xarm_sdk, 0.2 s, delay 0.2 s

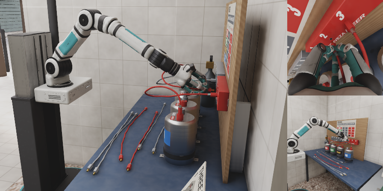R 865 -144 297, 84 13 -53, -55 19 -82, 12, tips 0 -12 146, 12 -4 146, 9 12 146, -9 12 146, -12 -4 146. Base. Camera 867 -1380 635, -21 93 -29, 97 23 0
arm.set_servo_cartesian([865.1, -143.6, 296.8, -123.0, 13.5, -89.5])
arm.set_gripper_position(65)
arm.move_thumb(0.0, -11.6, 145.6)
arm.move_index(11.7, -3.8, 146.4)
arm.move_middle(8.6, 12.2, 145.7)
arm.move_ring(-9.3, 12.4, 145.9)
arm.move_little(-12.2, -3.8, 146.3)
base.move(0.0, 0.0, 0.0)

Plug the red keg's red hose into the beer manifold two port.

arm.set_servo_cartesian([878.4, -142.7, 296.2, -122.3, 13.7, -89.3])
arm.set_gripper_position(3)
arm.move_thumb(0.0, 0.4, 138.1)
arm.move_index(-3.3, 1.4, 137.2)
arm.move_middle(-2.4, -2.4, 134.0)
arm.move_ring(1.8, -2.4, 134.9)
arm.move_little(3.5, 1.3, 136.6)
base.move(0.2, 0.0, 0.0)
